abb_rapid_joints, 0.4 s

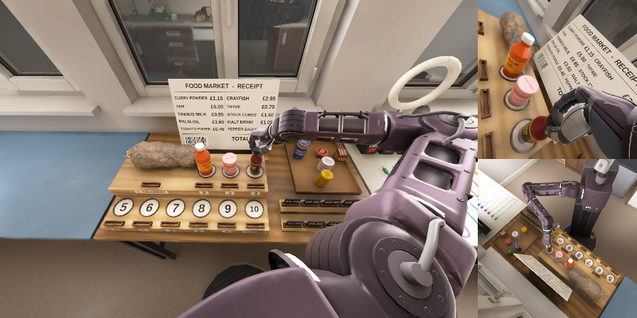R joints 98 83 -108 131 55 -56 52, 426 -275 218, 1 -1 -100, 99 11 1, 22, tips 12 22 105, 20 55 105, 5 57 105, -9 36 47, -18 35 43. Torso joints 722. Base. Head -28 51. Camera 118 -39 638, 56 -30 -77, -47 -88 0
MoveAbsJ [98.3,83.4,-107.8,130.7,54.7,-56.1,52.4], vmax, fine, tool0;
g_MoveTo 21.7;
Set_thumb [12.3,21.8,104.6];
Set_index [19.6,55.3,105.4];
Set_middle [4.9,56.9,105.1];
Set_ring [-8.6,35.8,46.8];
Set_little [-18.2,34.6,42.6];
Set_torso [722.2];
Set_base [0.0,0.0,0.0];
Set_head [-27.8,50.5];

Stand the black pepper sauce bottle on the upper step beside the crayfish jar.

MoveAbsJ [98.2,83.3,-107.9,130.7,54.6,-56.1,52.4], vmax, fine, tool0;
g_MoveTo 36.7;
Set_thumb [12.2,15.1,104.6];
Set_index [19.8,64.2,105.5];
Set_middle [4.9,63.9,105.2];
Set_ring [-8.6,33.6,50.6];
Set_little [-18.2,33.6,45.1];
Set_base [-0.1,-0.1,0.0];
